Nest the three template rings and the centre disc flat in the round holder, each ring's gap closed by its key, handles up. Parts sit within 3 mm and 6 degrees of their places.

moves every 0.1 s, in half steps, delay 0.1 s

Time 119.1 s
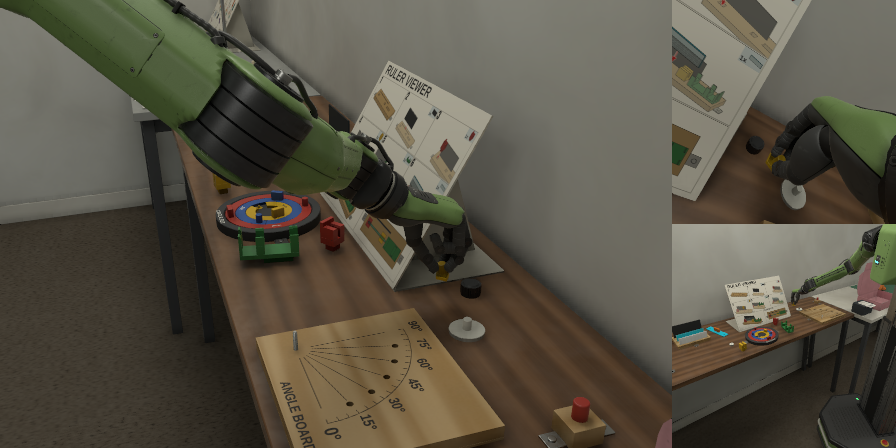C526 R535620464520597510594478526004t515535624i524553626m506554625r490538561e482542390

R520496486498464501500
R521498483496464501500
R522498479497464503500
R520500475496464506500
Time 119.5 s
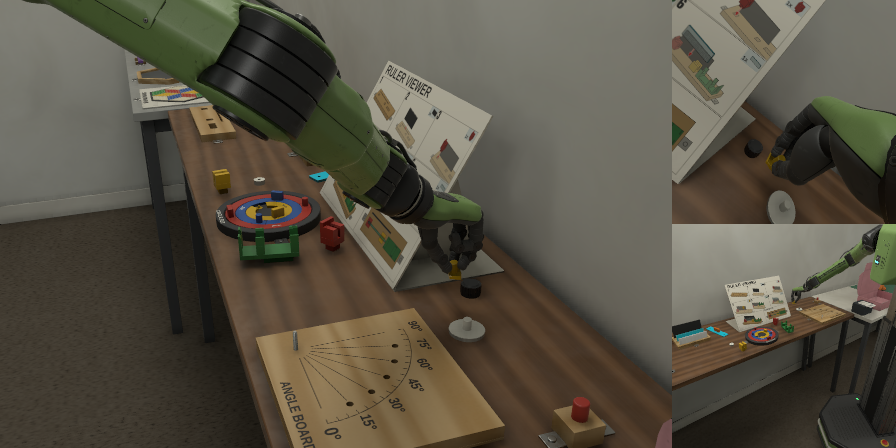C526 R540619461517598513584479551004t515535624i524553626m506554625r490538561e487532388

R519500471496464506500
R515500468496464506500
R511500461496464506500
R506500455496464506500
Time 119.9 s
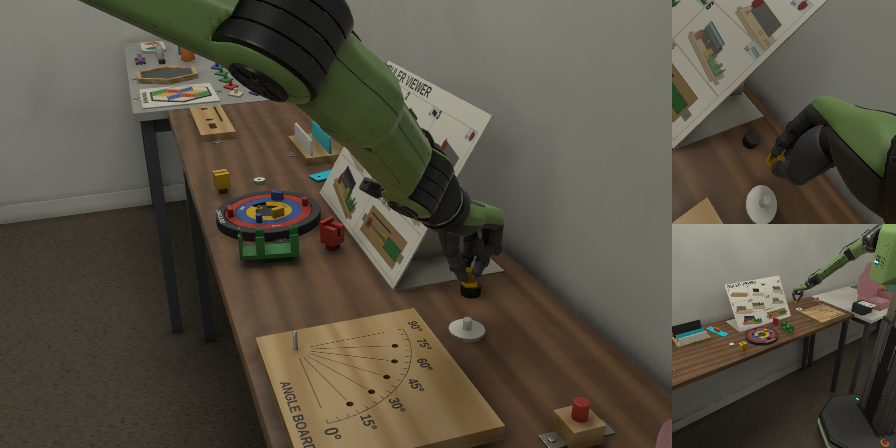C526 R543619455509599514567484572004t515535624i524553626m506554625r490538561e489526389

R500500451496464506500
R495498444496464506500
R490498437498462505500
R484496433498462505500
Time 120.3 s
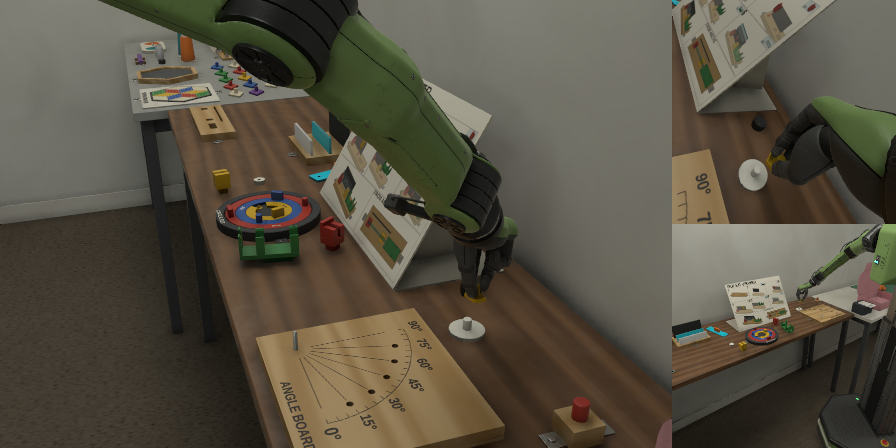C526 R543619443501599512546489588004t515535624i524553626m506554625r490538561e489524387

R479494426498464505500
R476488423500464504500
R473486420500464504500
R470482419500464504500
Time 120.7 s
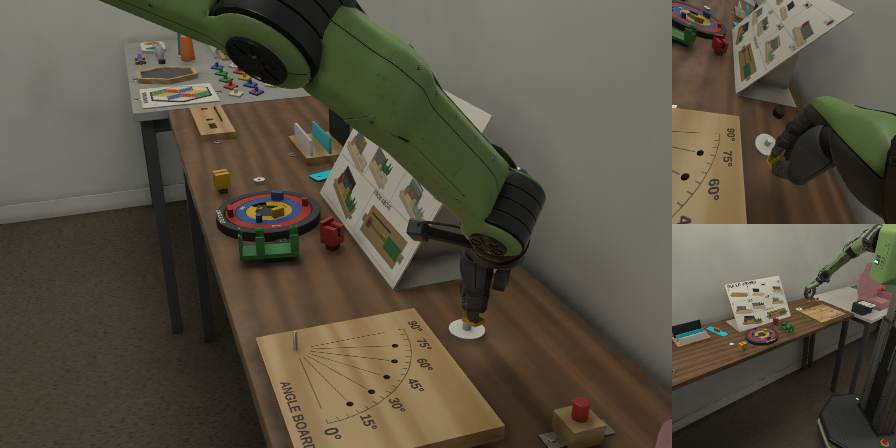C526 R539617427495599511520490598004t515535624i524553626m506554626r490538561e488523385

R470480419502464506500
R469478422501466504500
R470476430501472504500
R471476438501476504500
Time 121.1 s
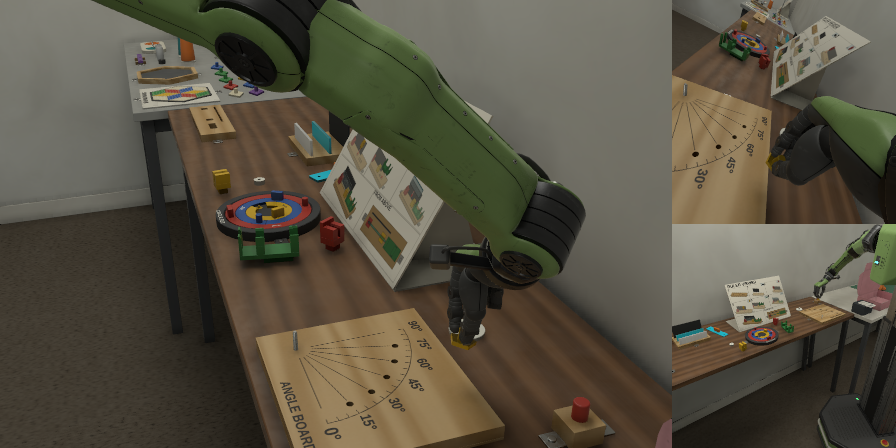C526 R532613409490599510495490599004t515535624i524553626m506554626r490538561e487522382

R475480448501478502500
R481482458501482502500
R489490478
hold
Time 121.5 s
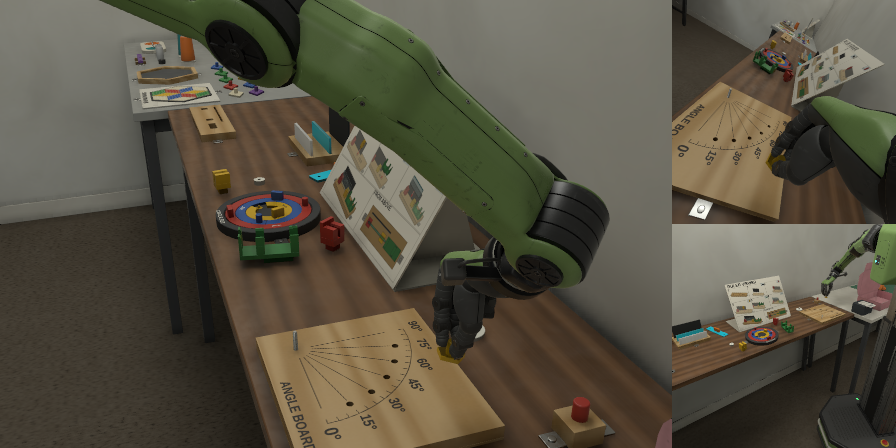C526 R528609399488599509481488597004t515535624i524553626m506554625r490538561e487521380

hold
R500498500
R500498500
hold
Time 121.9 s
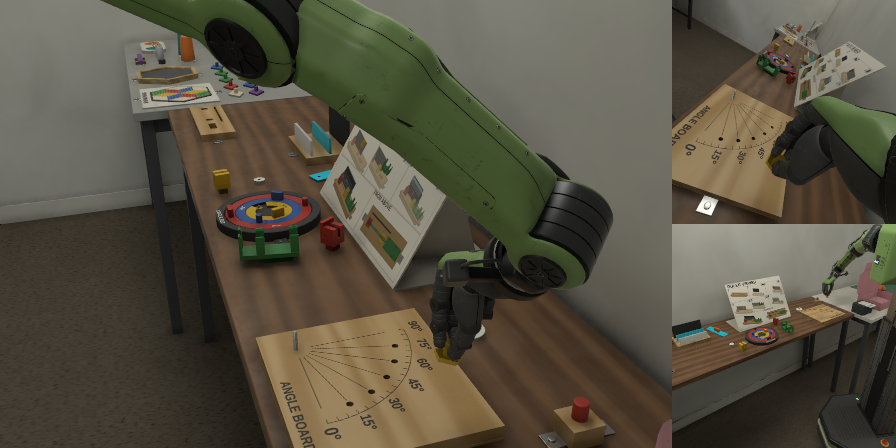C526 R527609398487599509481488597004t515535624i524553626m506554625r490538561e487521380

B501500505
B502500513
B503500524
R500500504499498498500 B505500534
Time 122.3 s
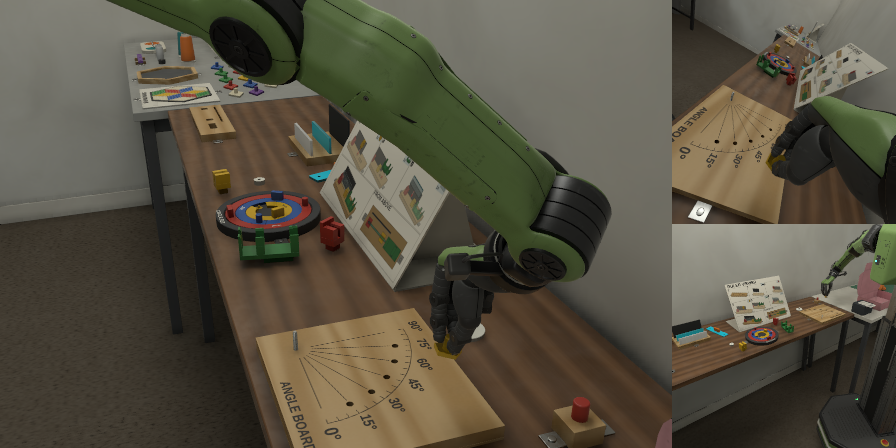C526 R528609405487599509477488597004t515535624i524553626m506554625r490538561e488521385

R500500504 B506500543
B507500551
B508500558
R499498503 B509501564
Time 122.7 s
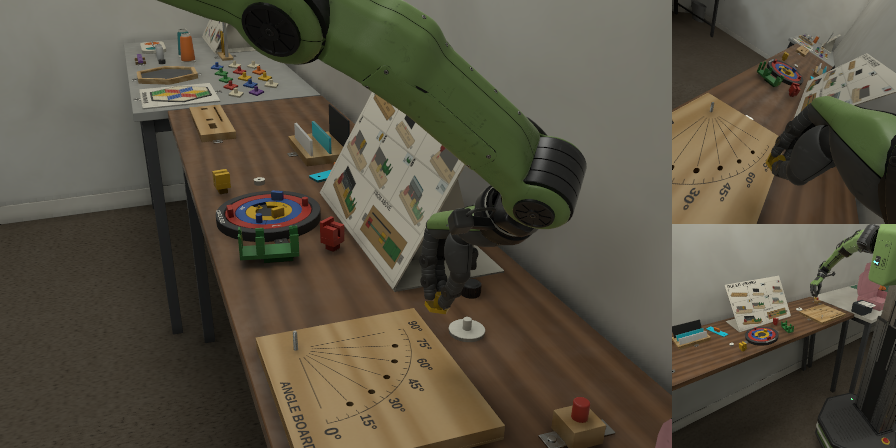C526 R527609432486599507462489592004t515535624i524553626m506554625r490538561e491521406

B510501570
B511501574
B511501577
R498500501500500500500 B511501580
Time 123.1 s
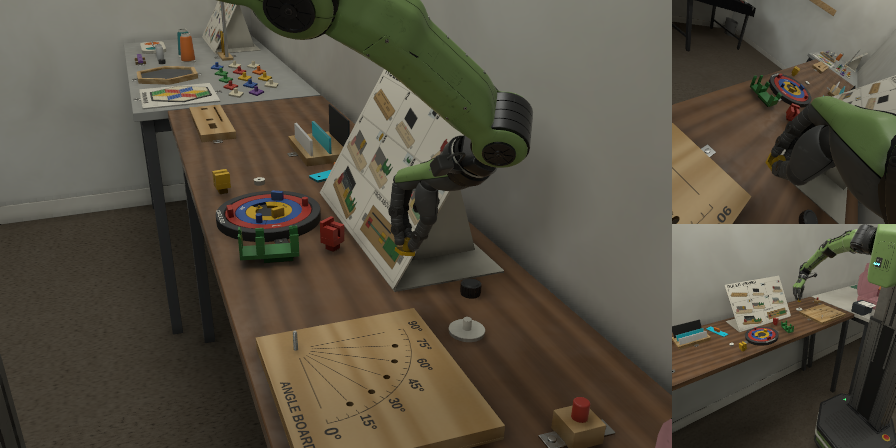C526 R519609472485599503443489581004t515535624i524553626m506554625r490538561e489521438

B512501581
B512501580
B511501578
B511501576
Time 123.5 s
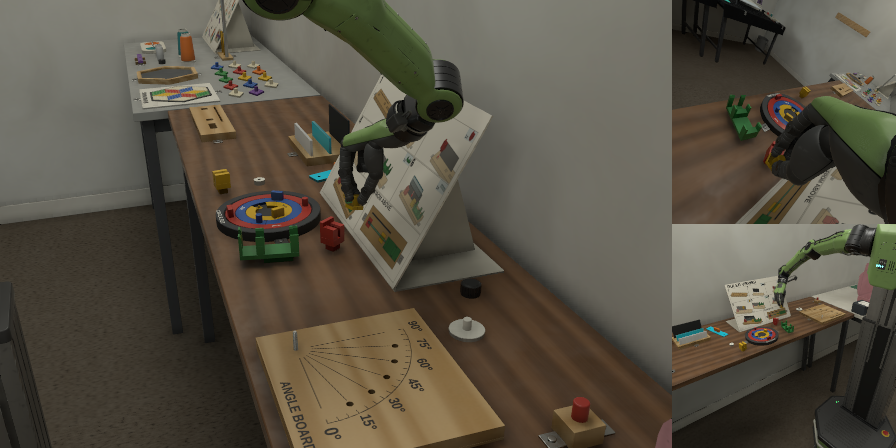C526 R500609511485599499425489565004t515535624i524553626m506554625r490538561e479521471

B510501572
B509501567
B509501560
B508501553
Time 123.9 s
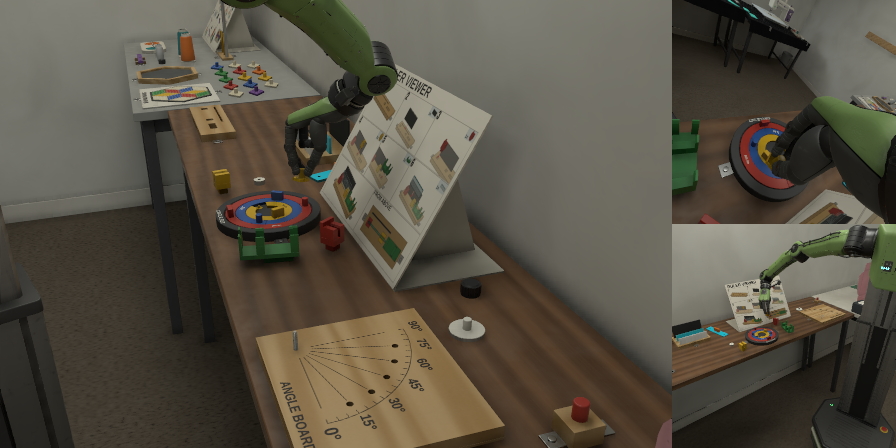C526 R477609540485599496413489548004t515535624i524553626m506554625r490538561e464521497

R501500497 B507500545
B505500537
B504500529
B502500520
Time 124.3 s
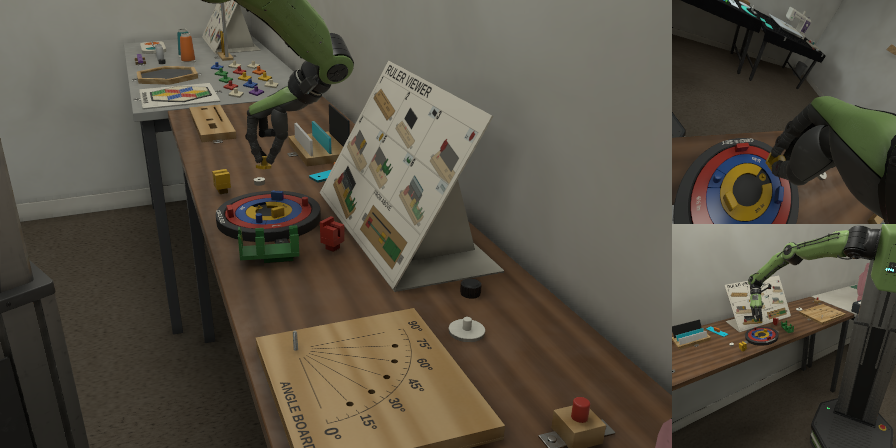C526 R461609554486599495408489538004t515535624i524553626m506554625r490538561e454521510

R501500497 B501500509
R503500497
hold
hold
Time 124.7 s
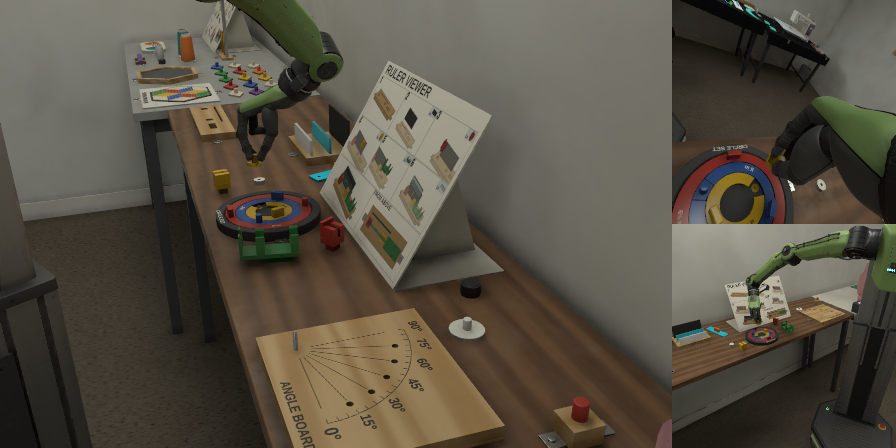C526 R459609556486599494407489536004t515535624i524553626m506554625r490538561e452521511

hold
R496520500504502494500
R494542500509506490500
R493554498510506487500
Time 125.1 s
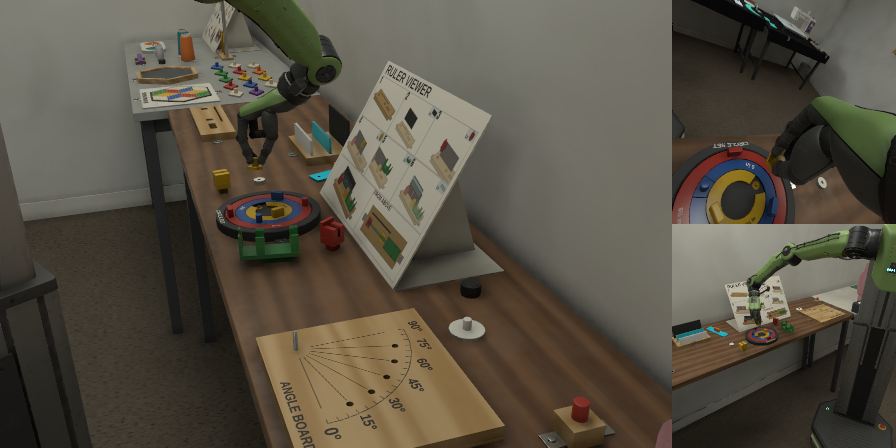C526 R459614556489599498408491538004t515535624i524553626m506554625r490538561e453522510

R493554498509506486500
R494548500509506486500
R494536502508506488500
R498520501503504492500
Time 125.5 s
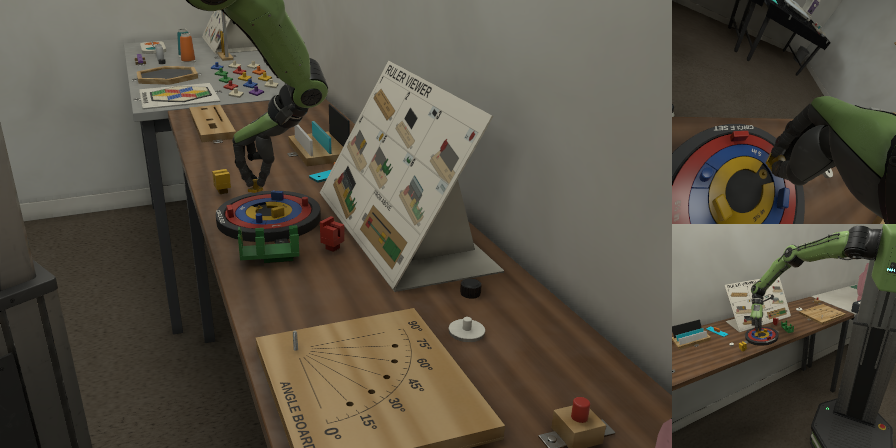C526 R458624556499600505409497542004t515535624i524553626m506554625r490538561e454524507

R500506500
R500500500
hold
R500502500502500499500
R503510501504504499500
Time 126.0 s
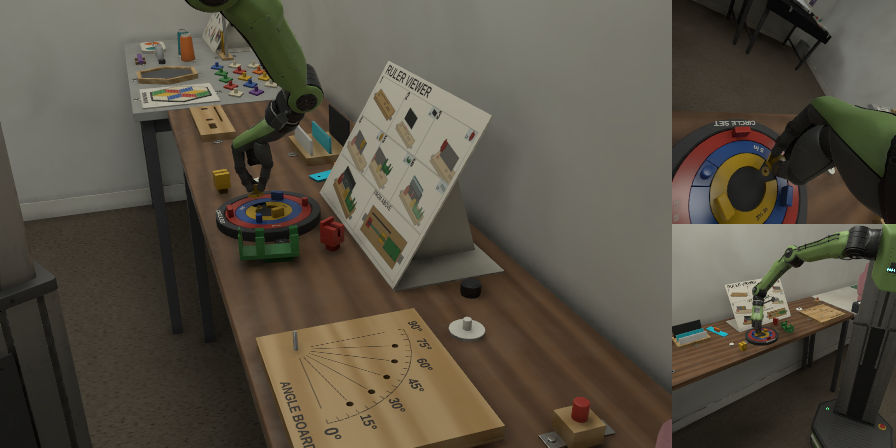C526 R458625556501600505409498542004t515535624i524553626m506554625r490538561e454524507

R503516503505508496500
R503518501505510496500
R503516501503508497500
R500512500503504497500
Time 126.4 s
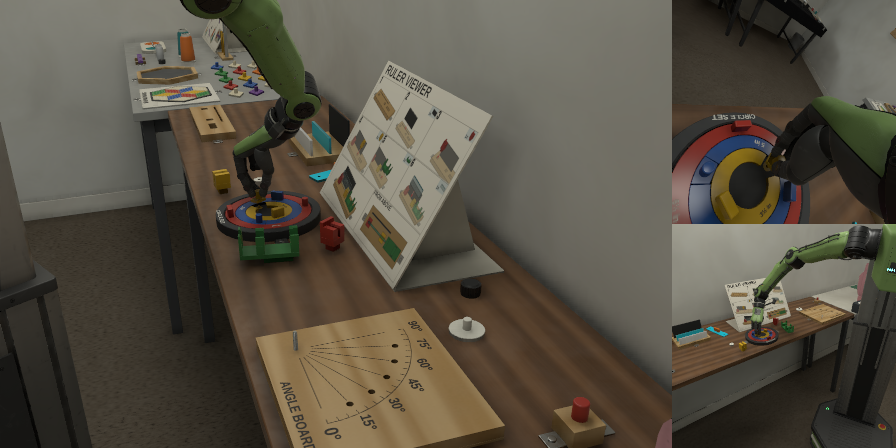C526 R459628556504600508412499548004t515535624i524553626m506554625r490538561e454527505

R497510499504500499500
R497506499502500499500
R497502497
R497502497
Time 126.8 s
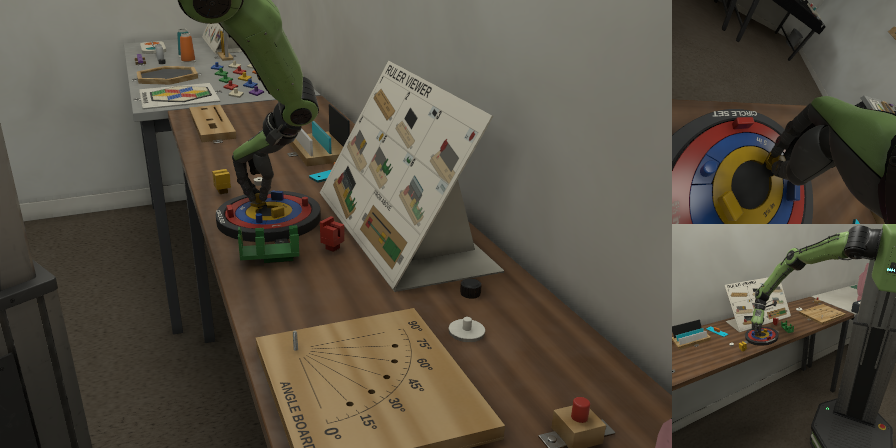C526 R458630556505599509412499548004t515535624i524553625m506554625r490538561e454527504

R499502496501502502500
R501502497501502504500
R501504497504502505500
R499506498503502503500
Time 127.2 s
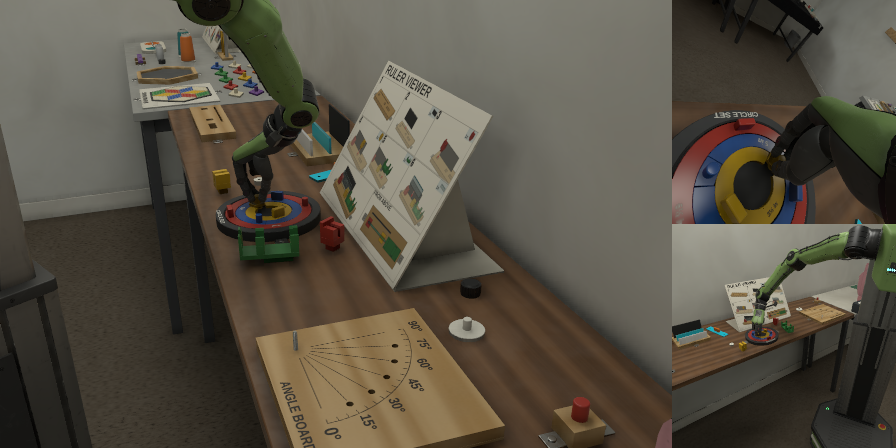C526 R458630556502599511413497549003t515534624i524553625m506554625r490538561e454529503

R500506500503502501500
R501506502504500500500
R501506502
R501506502502500499500r500499501
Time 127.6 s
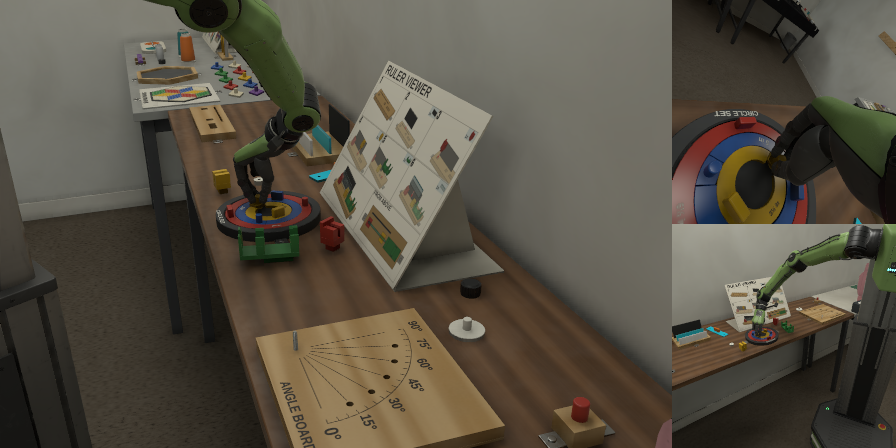C526 R458631556502599513413495549003t515534624i524552625m506553625r490538561e454531502

hold
Ri499498499
Rt501506498
R499502503r500499501
R500492504498496501500m500499500
R501480504495494504500
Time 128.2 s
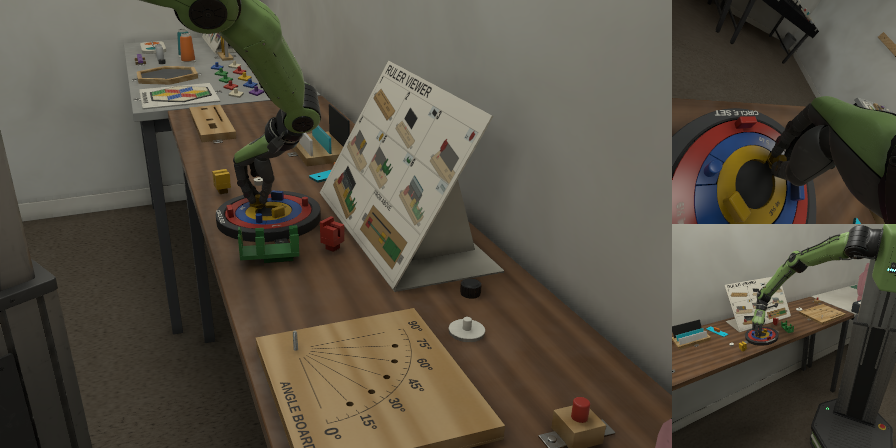C526 R458631556502599513413495549004t515534624i524553625m506553625r490537563e454530503

R501474502494494507500
R500474500493496505500r501499501
R499482498
R499492498498498501500m500498499
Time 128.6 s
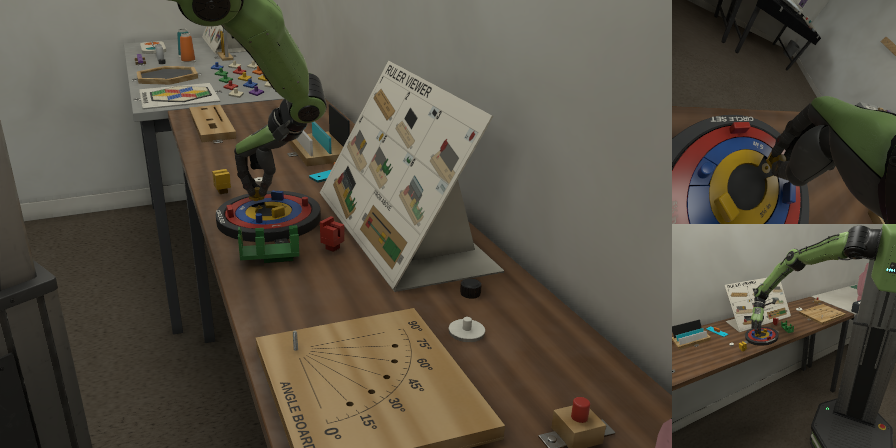C526 R459626556498600509411494546004t516535624i524553625m506554626r490536564e454527505

Rr500499501
hold
R501502502
R499510503499500492500
